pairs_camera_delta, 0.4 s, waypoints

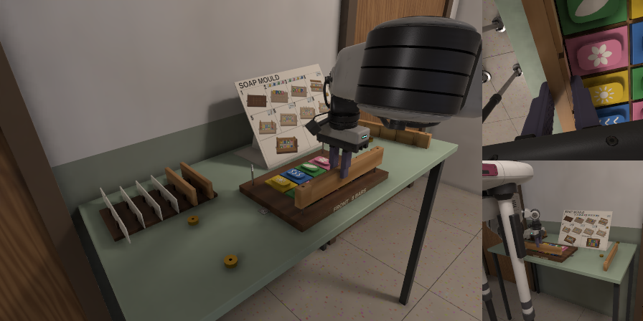R 243 26 725, 7 90 44, -60 -31 74, 19. Base. Camera 445, -7 -90 -44

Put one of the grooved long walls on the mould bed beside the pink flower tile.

position x=+0 y=+9 z=+6 rotation rx=+0.2 ry=+0.0 rz=+0.0 grip=-12 | base forward=+0 left=+0 turn_left=+0.0
